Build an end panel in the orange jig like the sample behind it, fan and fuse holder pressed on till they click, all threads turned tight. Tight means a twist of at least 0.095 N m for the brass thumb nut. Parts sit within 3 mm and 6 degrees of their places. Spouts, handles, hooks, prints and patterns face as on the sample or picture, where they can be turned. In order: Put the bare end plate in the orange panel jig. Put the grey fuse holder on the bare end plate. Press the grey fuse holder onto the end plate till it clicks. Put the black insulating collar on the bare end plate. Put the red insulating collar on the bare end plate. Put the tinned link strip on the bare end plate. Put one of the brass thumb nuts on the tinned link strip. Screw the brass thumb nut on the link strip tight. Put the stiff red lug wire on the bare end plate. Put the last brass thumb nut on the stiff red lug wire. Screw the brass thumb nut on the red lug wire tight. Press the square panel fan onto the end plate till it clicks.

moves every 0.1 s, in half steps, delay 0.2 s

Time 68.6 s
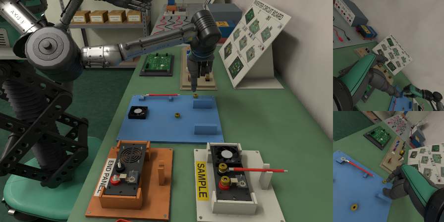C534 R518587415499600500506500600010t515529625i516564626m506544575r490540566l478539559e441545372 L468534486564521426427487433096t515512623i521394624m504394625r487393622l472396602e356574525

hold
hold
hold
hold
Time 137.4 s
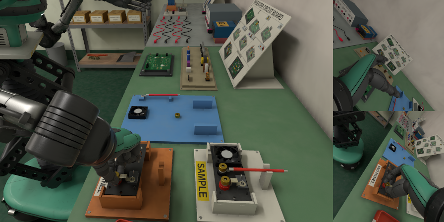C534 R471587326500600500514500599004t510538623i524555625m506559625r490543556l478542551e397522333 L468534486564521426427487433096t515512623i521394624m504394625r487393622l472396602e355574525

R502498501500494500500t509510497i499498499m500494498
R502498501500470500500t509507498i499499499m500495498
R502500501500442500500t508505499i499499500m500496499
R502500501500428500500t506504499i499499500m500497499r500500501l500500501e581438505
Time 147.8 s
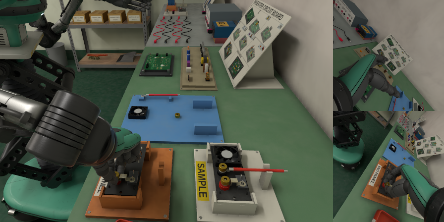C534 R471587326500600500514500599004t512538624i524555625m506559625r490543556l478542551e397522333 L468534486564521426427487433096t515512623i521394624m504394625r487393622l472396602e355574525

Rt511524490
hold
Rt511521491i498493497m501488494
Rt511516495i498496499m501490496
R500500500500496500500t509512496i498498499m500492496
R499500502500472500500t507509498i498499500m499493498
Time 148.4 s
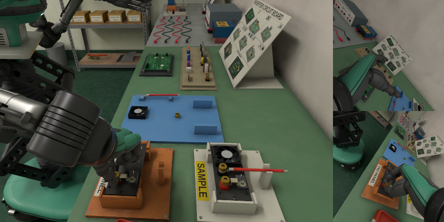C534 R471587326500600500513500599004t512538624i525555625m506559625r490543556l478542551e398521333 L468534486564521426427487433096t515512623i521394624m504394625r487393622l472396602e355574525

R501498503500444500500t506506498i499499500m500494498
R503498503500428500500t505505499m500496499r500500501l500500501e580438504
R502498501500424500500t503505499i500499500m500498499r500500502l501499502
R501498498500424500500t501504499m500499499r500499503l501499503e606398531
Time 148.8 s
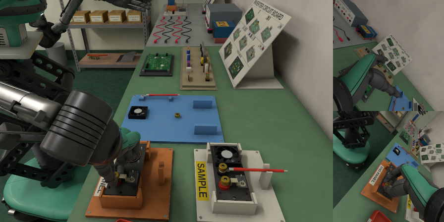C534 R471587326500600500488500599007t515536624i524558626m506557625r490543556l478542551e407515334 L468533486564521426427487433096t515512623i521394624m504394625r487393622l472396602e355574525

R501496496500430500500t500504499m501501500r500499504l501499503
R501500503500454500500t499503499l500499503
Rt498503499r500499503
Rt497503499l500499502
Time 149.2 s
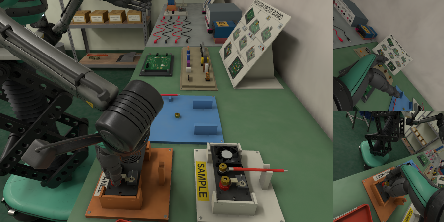C534 R471587326500600500445500584008t517536625i525560627m506557625r490542559l479541554e422501338 L468534486564521426427487433096t515512623i521394624m504394625r487393622l472396602e356575525

R498498499500500500500r500500502
Rm500501500
R500500500t497503499l501500501
Rr500500501
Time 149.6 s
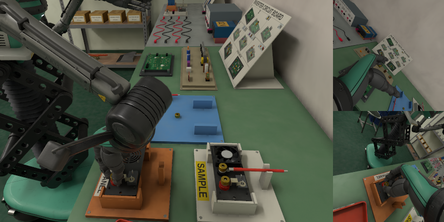C534 R471587326500600501439500579009t518535625i525560627m506557625r490541562l478539556e424500339 L468533486564521426427487433096t515512623i521394624m504394625r487393622l472396602e356575525

Rt496505498i499495498m500499500
Rt497513496i498492497m500495499r499500500
Rt499522491i497488495m500491496r499500497l500501498
Rt500526489i497486495m499489495
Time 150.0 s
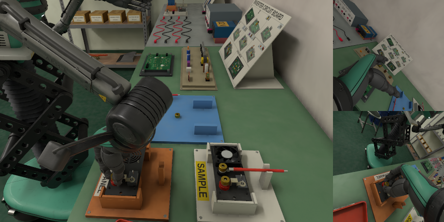C534 R471587326500600501439500579008t517536624i524559626m506557625r490541563l479539557e424500339 L468534486564521426427487433096t515512623i521394624m504394625r487393622l472396602e356575525

Rt499526489l500500498
Rt498517494i498490497m500493497r500501497l500501498
Ri497489496m501495497l500501498
Rt497516494r500501497l500501498
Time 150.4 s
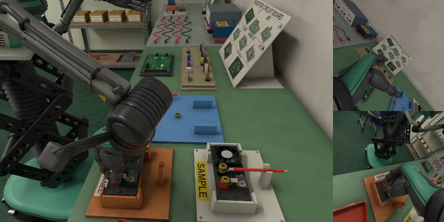C534 R471587326500600501439500579004t517538624i525559626m505556625r490541561l479540555e424500339 L468534486564521426427487433096t515512623i521394624m504394625r487393622l472396602e356575525

Rt497518493m500493497r500501497l500501498
R500498500500502500500t498522491i497487495m500492496l500501498
R498500499500516500500t498524489i497486494m500490495
R498500499500530500500
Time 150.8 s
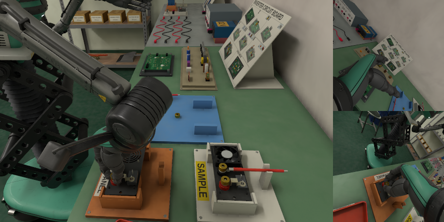C534 R471587326500600501439500579005t517538624i525559626m506556625r490543557l478542552e424500339 L468534486564521426427487433096t515512623i521394624m504394625r487393622l472396602e356575525

R497500501500536500500t501525489i496485494m500489494
R497498501500538500500t502521492i496488496m500491496r500501499e452538480
R499500502500538500500t502517494i497490497m500492497
R499500502500538500500i497489496
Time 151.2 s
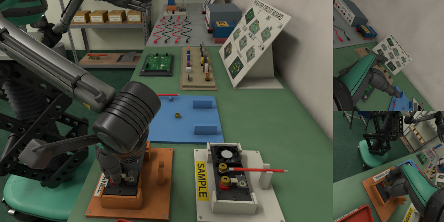C534 R471587326500600501456500590004t515538624i525558626m506557625r490543556l478542551e419503337 L468534486564521426427487433096t515512623i521394624m504394625r487393622l472396602e356575525

R497502501500538500500t501518493
R500500500500538500500t502522491m499491495
R500500500500538500500t503524490i497489496m499489495
R500498500500538500500t505526489i497489496m499487494
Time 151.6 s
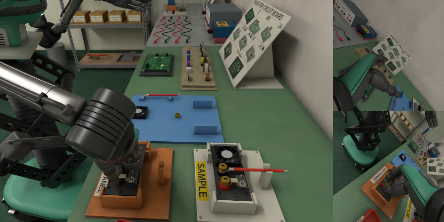C534 R471587326500600501485499599005t514537624i525556625m506557625r490543556l478542551e406516334 L468534486564521426427487433096t515512623i521394624m504394625r487393622l472396602e355574525

R500498500500538500500
R499498502500534500500t506522491i497492497m499488494
R500500500501522498500t507519492i498493497m499488494
R500500500t509522491i498493497m499487493e488496498
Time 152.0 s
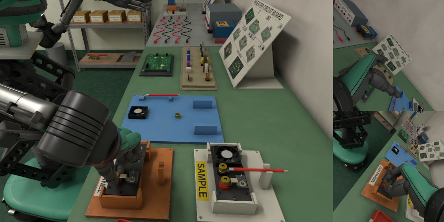C534 R471587326500600501511499599004t511538624i524555625m506558626r490543556l478542551e398521333 L468534486564521426427487433096t515512623i521394624m504394625r487393622l472396602e355574525

Rt510524490i498492497m500485493e499492497
Rt510526489m500485492
hold
Rt509523491m499486493
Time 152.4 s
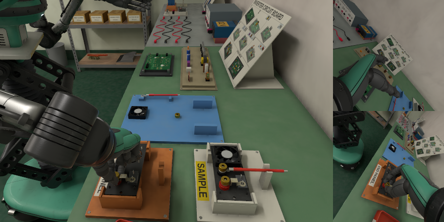C534 R471587326501600501514499599004t511538624i524555625m506559626r490543556l478542551e397521333 L468533486564521426427487433096t515512623i521394624m504394625r487393622l472396602e356574525

Rt504511497i499496499m499493498
Rt500499500i500501500m499500500
Rt500499500m500501500
Rt500498500i500502500m500502500
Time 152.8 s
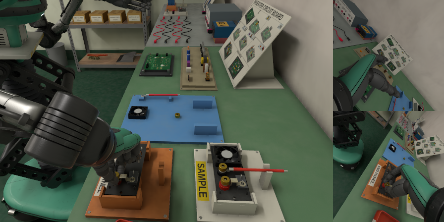C534 R471587326501600501514499599006t510537624i525555625m506559626r490543556l478542551e397521333 L468533486564521426427487433096t515512623i521394624m504394625r487393622l472396602e356574525

Rt501498500i500502500m500502500
Rt501497500i500504500m500504500
Rt502494500i499509500m500506499r500498504l501498503
Rt503494500i499510499m500503499r500499503l500499503
Rt503496500i499507500r500498507l500499504
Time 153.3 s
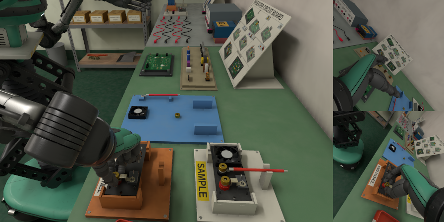C534 R471587326501600501514499599013t511533624i525559625m506563626r490543556l478542551e397521333 L468534486564521426427487433096t515512623i521394624m504394625r487393622l472396602e356574525

Ri500501500r500499504
Rl501498504
Rt501500500r500500502
Rr500500502l501499503
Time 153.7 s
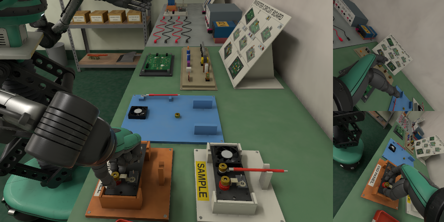C534 R471587326501600501514499599022t514529624i524567625m506565625r490541562l478540555e397521333 L468534486564521426427487433096t515512623i521394624m504394625r487393622l472396602e356574525

Rr500500502
Rr500500502
R500494500l500500501
R500486500r500499501
R500474500
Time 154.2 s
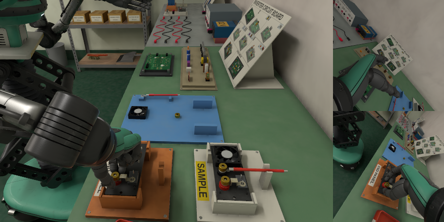C534 R471587326501600501514499599022t515529624i524565625m506565625r490541565l479539559e397521333 L468534486564521426427487433096t515512623i521394624m504394625r487393622l472396602e356574525

R499464502
R499464502
R500474500
R500486500
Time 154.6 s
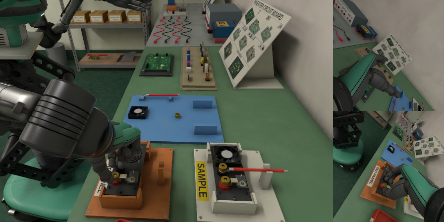C534 R471581326501600501514499599022t515529624i524565625m506565625r490540566l478539560e396521333 L468534486564521426427487433096t515512623i521394624m504394625r487393622l472396602e356574525

hold
R500498500
hold
hold
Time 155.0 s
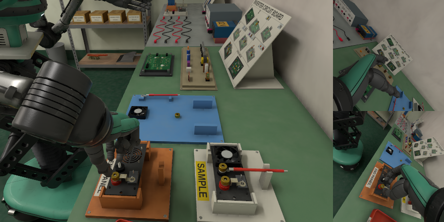C534 R471579326501600501514499599022t515529624i524565625m506565625r490540566l478539560e396521333 L468534486564521426427487433096t515512623i521394624m504394625r487393622l472396602e356574525

hold
Rt500497501i499503501m500499499
Rt500488502i498515503m499489491
Rt500473502i497528502m499479473
Rt500466499i494533498m500480459
Rt501471497i495525496m501492464
Ri495513496m501499480
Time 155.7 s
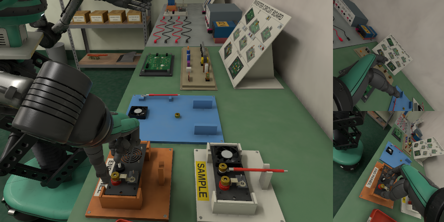C534 R471579326501600501514499599050t515504627i521592627m505545598r490540566l478539560e396521333 L468534486564521426427487433096t515512623i521394624m504394625r487393622l472396602e356574525

Rt500493498m501499492
Rm500499495
Ri499503499
Rt500501500i499500500
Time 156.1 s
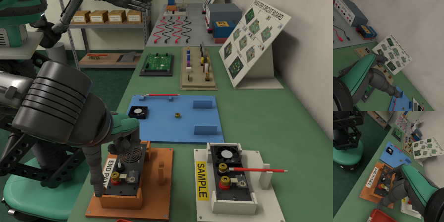C534 R471579326501600501514499599070t515488623i516602625m506543576r490540566l478539560e396521333 L468534486564521426427487433096t515512623i521394624m504394625r487393622l472396602e356574525

R501500509t500506501i499494500
R505500521t500512501i500488501
R509500546500498500500t500515501i500488500
R512500571500496500500t500513501i500489500
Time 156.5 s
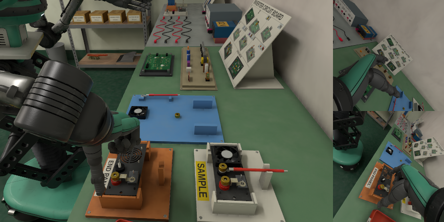C534 R471579328501600501514499599061t515494624i515595626m506543574r490540566l478539560e395521333 L468534486564521426427487433096t515512623i521394624m504394625r487393622l472396602e356574525

R518500594500496500500t500513500i500489500e494502500
R522500608500496500500t500513500i500488500e501494498
R521500615500496500500t500511500i500489500
R522500617500496500500t500510500i500488500
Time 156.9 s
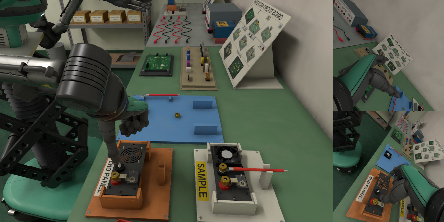C534 R475579345500600500511500599037t515511625i515581626m506543574r490540566l478539560e394522333 L468534486564521426427487433096t515512623i521394624m504394625r487393622l472396602e356574525

R524500618502496501500t500509500i500488500
R522502619502496501500t500509500i500487500
R522502617503496499500t500510500i500494500e547466500
R522500617501496498500t500508500i500496500
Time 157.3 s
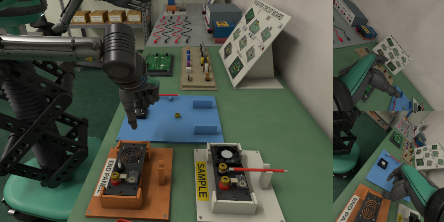C534 R479579369499600500509500600018t515522625i515567626m506543574r490540566l478539560e400519333 L468533486564521426427487433096t515512623i521394624m504394625r487393622l472396602e356574525

R524500618501496498500t501512497i502486496m500500499r500500499l501500499
R524500620501496498500t500502500i500497500m500501500r500500501l501500500
R524504618503496499500t500504499i501495499r500501500
R523510615502496501500t501514495i502488495m500500498r500501498l500501498e605412550
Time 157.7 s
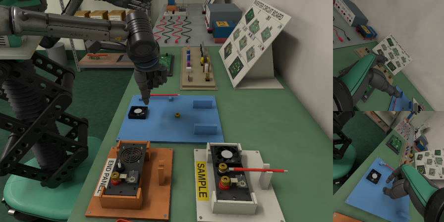C534 R483580390500600500506500600002t516533623i516557624m506543574r490540565l479539559e409511334 L468534486564521426427487433096t515512623i521394624m504394625r487393622l472396602e356574525

R521528599t499500501i499503501m500500501r500501500l499500500e595444561
R517548581501498498500i499507502m500500501r500500501l500500501
R512548554t499494502
R508538531
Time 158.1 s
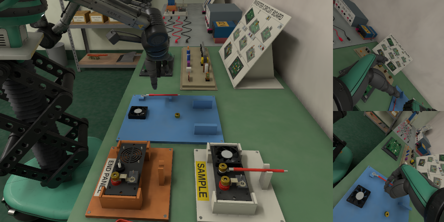C534 R487584412499600500503500600000t515537623i516554624m506544574r490541565l478539559e430495343 L468534487564521426427487433096t515512623i521394624m504394625r487393622l472396602e356575525

R503520514
R502508505
hold
hold
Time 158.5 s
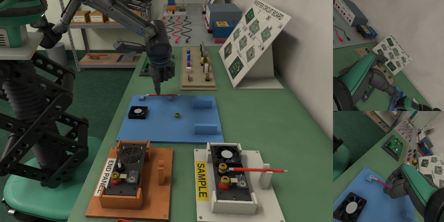C534 R488590418500600500503500600004t515533624i516560625m506544575r490541566l479539560e438495350 L468533486564521426427487433096t515512623i521394624m504394625r487393622l472396602e356575525

hold
R501504503
R500510506
R501518509
R501522509
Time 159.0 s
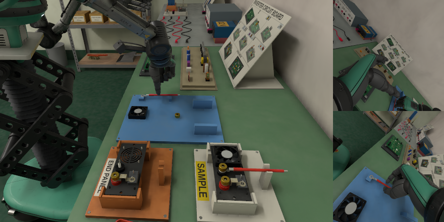C534 R488591418500600500503500600004t515533624i516560625m506544575r490541566l479539560e439495350 L468534486564521426427487433096t515512623i521394624m504394625r487393622l472396602e356575525

R502520507
R499516502
hold
R500502500
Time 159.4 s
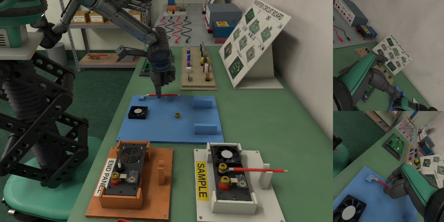C534 R488595420500600500503500600004t515533624i516560625m506544575r490541566l479539560e441496352 L468534486564521426427487433096t515512623i521394624m504394625r487393622l472396602e356575525

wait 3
Rt500504500i500495500
hold
Rt500504500i500495500
Rt500504500i501494500
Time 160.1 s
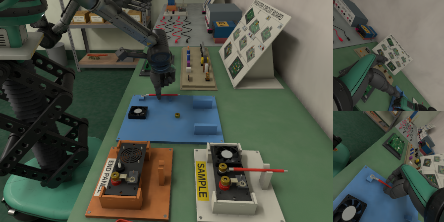C534 R488596420500600500503500600002t515535624i516558626m506544575r490541566l479539560e441497352 L468534486564521426427487433096t515512623i521394624m504394625r487393622l472396602e356575525

Rt500504500
Rt501504499i501494498
Rt502514494i503485493m500500497r500500497l500500498
Rt503524489i505476487
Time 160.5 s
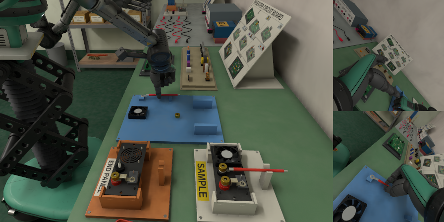C534 R488596420500600500503500600000t515537625i516555626m506544575r490541566l479539560e441497352 L468534486564521426427487433096t515512623i521394624m504394625r487393622l472396602e356575525

Rt503527487i505474486m500500497r500500497l501500497
Rm500500497r500500497l501501497
Rt505526488m500500497r500500497
Rm500500497r500500497l500500498
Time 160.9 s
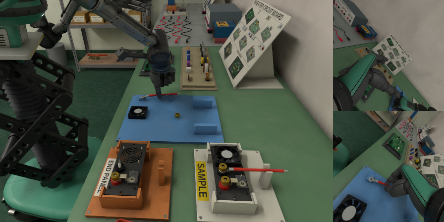C534 R488596420500600500503500600000t514539624i517552625m506544572r490541564l479539558e441497352 L468534486564521426427487433096t515512623i521394624m504394625r487393622l472396602e356575525

Rm500500497r500500497l500500498
R500494500
R499484497t507526488m500500497r500501497l500501498
R498466493
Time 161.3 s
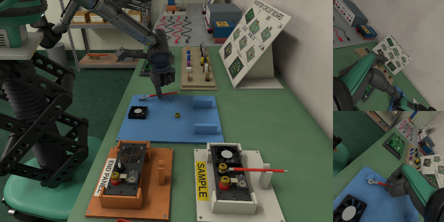C534 R488596420500600500503500600000t513539623i517552625m506544568r490541560l479540555e441497352 L468534486564521426427487433096t515512623i521394624m504394625r487393622l472396602e356575525

R500444489m500500497l500501498
R500430472m500500497r499501498
R499426446502502501500
R496442419
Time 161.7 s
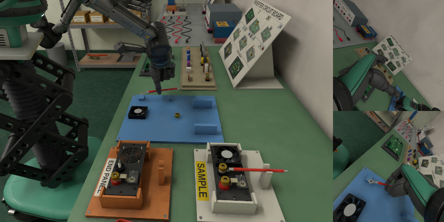C534 R488587418500600500503500600000t513539623i517552625m506544564r490541557l479541552e436494348 L468534486564521426427487433096t515512623i521394624m504394625r487393622l472396602e356575525

R495468400504504500500
R494492391504506500500
R493502386504506501500
R493502386502506501500t508526488i505475487m500501500r500501500l500501499
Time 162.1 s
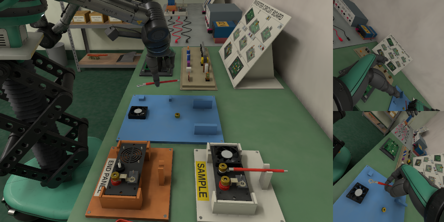C534 R488578402501600503505497600000t513539623i517552625m506544563r490542556l478541552e420502337 L468534486564521426427487433096t515512623i521394624m504394625r487393622l472396602e356575525

R495500387502506501500e445552486
R495500387504506501500
R494500385504506501500
R494502385503506499500
